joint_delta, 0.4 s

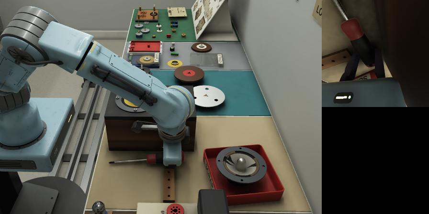R joints 47 44 37 90 -31 67 -29, 574 -177 25, 1 25 -97, -2 97 25, 38. Torso joints 382. Base. Camera 570 -805 641, -3 80 -60, 100 4 -1

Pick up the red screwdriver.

R500500500501500499500462 B500500500
